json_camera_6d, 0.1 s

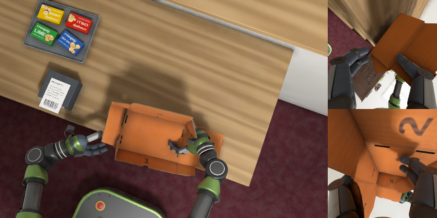R 47 87 1490, -63 -25 74, -23 96 12, 82, tips 0 -53 145, 12 45 144, -12 47 147. L -206 117 1447, 82 -7 57, 44 -57 -70, 62, tips 0 40 145, 12 -39 147, -12 -39 146. Base. Camera 2309, 0 -15 -99
{"right": {"position": [0.047, 0.087, 1.490], "rotation": [0.742, 0.095, 0.664, -0.235, 0.964, 0.125], "gripper": 0.082, "thumb": [0.000, -0.053, 0.145], "index": [0.012, 0.045, 0.144], "middle": [-0.012, 0.047, 0.147]}, "left": {"position": [-0.206, 0.117, 1.447], "rotation": [-0.369, -0.821, 0.436, 0.439, -0.568, -0.696], "gripper": 0.062, "thumb": [0.000, 0.040, 0.145], "index": [0.012, -0.039, 0.147], "middle": [-0.012, -0.039, 0.146]}, "base": [0.000, 0.000, 0.000]}

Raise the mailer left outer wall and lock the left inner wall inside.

{"right": {"position": [0.042, 0.088, 1.499], "rotation": [0.770, 0.079, 0.633, -0.226, 0.962, 0.155], "gripper": 0.082, "thumb": [0.000, -0.052, 0.145], "index": [0.012, 0.046, 0.147], "middle": [-0.012, 0.047, 0.147]}, "left": {"position": [-0.209, 0.117, 1.459], "rotation": [-0.351, -0.817, 0.457, 0.416, -0.573, -0.706], "gripper": 0.067, "thumb": [0.000, 0.046, 0.145], "index": [0.012, -0.038, 0.146], "middle": [-0.012, -0.038, 0.146]}, "base": [0.000, 0.000, 0.000]}
